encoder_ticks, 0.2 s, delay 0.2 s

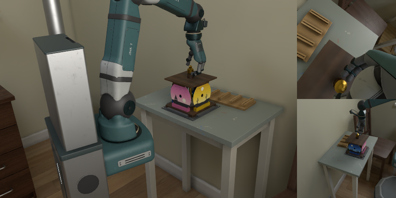R joints -21 8 104 67 107, 474 185 192, -4 60 -80, 5 -80 -60, 36, tips 15 21 124, 24 72 125, 6 72 125. Torso joints 475. Base. Camera -214 -798 565, 40 83 -39, 89 -46 -6
1814,2145,3233,2814,3265,36,15,21,124,24,72,125,6,72,125,475,0,0,2048

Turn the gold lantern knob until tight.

1826,2204,3157,2831,2736,35,15,21,124,24,73,125,6,72,125,475,0,0,2048
